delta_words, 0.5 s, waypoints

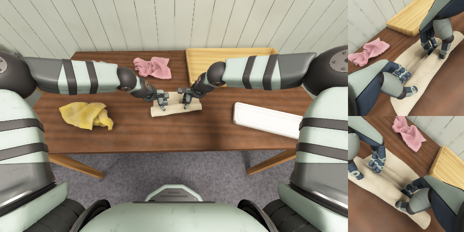R 54 484 400, -25 94 -24, -6 24 97, 19, tips 12 23 105, 18 53 105, 4 55 105, -11 50 102. L -45 482 392, 29 94 -18, -13 -15 -98, 26, tips 13 -20 105, 18 -59 106, 4 -59 105, -11 -59 102. Base. Head 0 55. Camera 524, 0 82 57, 100 0 0

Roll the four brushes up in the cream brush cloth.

R right 4 up 30 near 8 tipaway 0 open 29t500486500i500516501m500515500r500520500 L left 1 up 27 near 6 tipaway 0 open 22t500511500i500489500m500489500r500489500 B500500500
